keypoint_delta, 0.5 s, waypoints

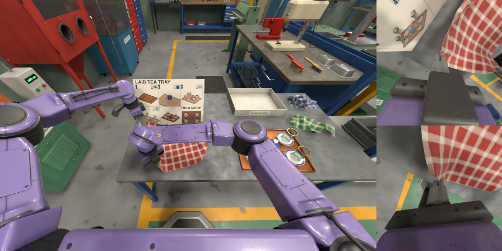R -152 556 243, 0 100 0, 75 0 66, 2. L -253 531 466, 15 99 -5, 51 -12 -85, 2. Base. Head 0 50. Camera 1452, 0 77 64, 100 0 0

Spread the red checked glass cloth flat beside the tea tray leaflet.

R538439498505500502498500497 L497447486508497496502498478 B500500500
